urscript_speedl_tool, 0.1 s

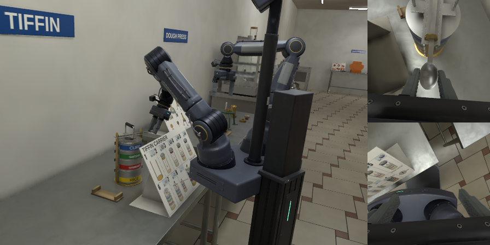R 216 251 1508, 0 100 0, 76 0 65, 110. L -125 447 1445, -33 90 -28, -64 1 77, 33. Base. Camera 684, 2 26 96, 100 -7 0

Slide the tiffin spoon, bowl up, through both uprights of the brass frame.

speedl(in_tool([0.000, 0.000, 0.000, 0.00, 0.00, 0.00]), a=5) # right
rq_move(0) # right
speedl(in_tool([0.035, -0.005, 0.016, 0.00, 0.00, 0.00]), a=5) # left
rq_move(253) # left
set_base([0.000, 0.000, 0.00])
